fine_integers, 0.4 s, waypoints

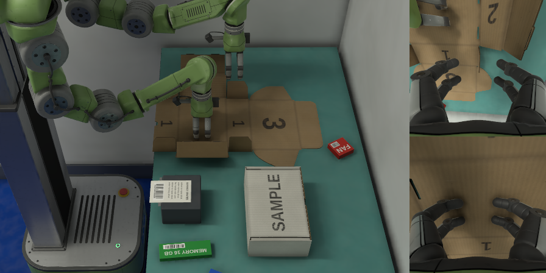R 470 -29 1, 1 1 -100, 2 100 1, 47, tips 18 -31 130, 18 32 130, -18 33 131, -18 -32 130. L 575 114 131, 3 -6 -100, 2 100 -6, 66, tips 19 41 143, 18 -41 142, -18 -41 143, -18 41 142. Base. Camera 465 -1310 1355, 1 68 -74, 100 -1 0
47035,-2927,58,323,31309,92,4680,1806,-3072,13049,1842,3208,13025,-1842,3262,13056,-1842,-3187,13030,57480,11400,13104,332,31122,-994,6610,1873,4075,14326,1842,-4136,14246,-1842,-4081,14264,-1842,4102,14235,0,0,0

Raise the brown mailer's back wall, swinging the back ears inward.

46864,-3088,-1337,340,31398,13,5629,1774,-3194,13263,1842,3980,13355,-1842,3161,13166,-1842,-3393,13242,58551,10898,7291,344,31393,385,6583,1873,4095,14238,1842,-4124,14255,-1842,-4069,14272,-1842,4089,14244,-12,-19,-2
